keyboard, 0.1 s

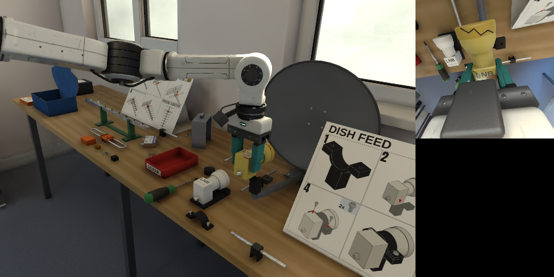R 104 352 675, 0 100 0, 71 0 -70, 48. Base. Camera 526, 1 39 92, 100 -2 0

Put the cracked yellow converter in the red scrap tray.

> a15 r7 w15 x10
